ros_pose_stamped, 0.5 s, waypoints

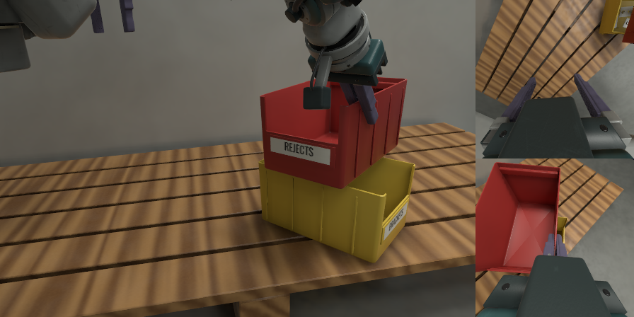R 446 -293 357, 68 -6 -73, -10 -99 -2, 3. L 355 149 497, 0 0 -100, 0 -100 0, 80. Camera -76 -444 501, 74 56 -37, 58 -81 -5
right_pose: {position: {x: 0.4456, y: -0.2935, z: 0.3574}, orientation: {x: 0.929, y: -0.052, z: 0.367, w: 0.009}}
right_gripper: {position: 0.0028}
left_pose: {position: {x: 0.3553, y: 0.1493, z: 0.4968}, orientation: {x: 1.000, y: 0.000, z: -0.001, w: 0.000}}
left_gripper: {position: 0.0800}

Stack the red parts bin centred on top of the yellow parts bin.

right_pose: {position: {x: 0.4459, y: -0.2933, z: 0.3447}, orientation: {x: 0.928, y: -0.053, z: 0.370, w: 0.004}}
right_gripper: {position: 0.0000}
left_pose: {position: {x: 0.3557, y: 0.1493, z: 0.4969}, orientation: {x: 1.000, y: 0.000, z: 0.000, w: 0.000}}
